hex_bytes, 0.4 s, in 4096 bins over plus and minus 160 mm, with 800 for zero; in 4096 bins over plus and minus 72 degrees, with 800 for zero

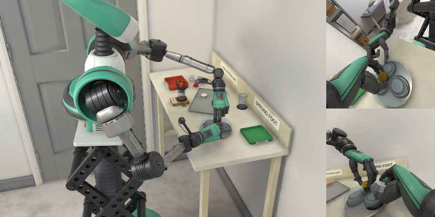R 221 962 1425, 36 46 81, 86 -50 -10, 21, tips 15 22 124, 15 72 126, 7 44 74, -10 40 66, -21 39 59. L 231 956 1488, 0 100 -1, 1 1 100, 25, tips 17 -27 124, 24 -67 125, 6 -66 125, -10 -42 56, -22 -42 51. Base. Camera 1020, -2 51 86, 100 3 0

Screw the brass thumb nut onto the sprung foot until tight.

800800800800800800BC18008008008008008008008008008008008008008008008068048067FF7FAC63E707EC7F87F8800800800800800800800800800800800800800800800
